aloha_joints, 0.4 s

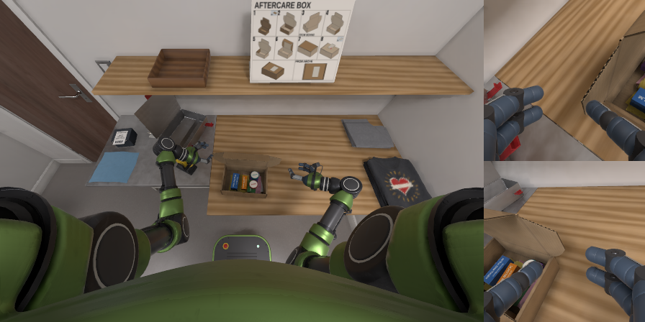R joints 39 -11 112 73 -111 32, 462 -267 258, 75 38 -54, 38 -92 -12, 44, tips 0 -31 145, 12 30 147, -12 30 147. L joints 16 8 95 48 -111 6, 581 185 233, 62 -51 -59, -78 -52 -36, 43, tips 0 31 145, 12 -30 147, -12 -30 147. Torso joints 777. Base. Head 0 60. Camera 99 0 966, 50 0 -87, 0 -100 0
[0.272, 0.140, 1.653, 0.839, -1.944, 0.098, 0.34, 0.000, 0.031, 0.145, 0.012, -0.030, 0.147, -0.012, -0.030, 0.147, 0.688, -0.191, 1.948, 1.274, -1.940, 0.552, 0.35, 0.000, -0.031, 0.145, 0.012, 0.030, 0.147, -0.012, 0.030, 0.147, 0.777, 0.000, 0.000, 0.000, 0.001, 1.048]

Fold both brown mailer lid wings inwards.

[0.265, 0.135, 1.655, 0.838, -1.937, 0.100, 0.35, 0.000, 0.031, 0.145, 0.012, -0.029, 0.147, -0.012, -0.030, 0.147, 0.570, -0.153, 1.944, 1.067, -1.902, 0.334, 0.35, 0.000, -0.031, 0.145, 0.012, 0.030, 0.147, -0.012, 0.030, 0.147, 0.777, 0.000, 0.000, 0.000, -0.001, 1.048]
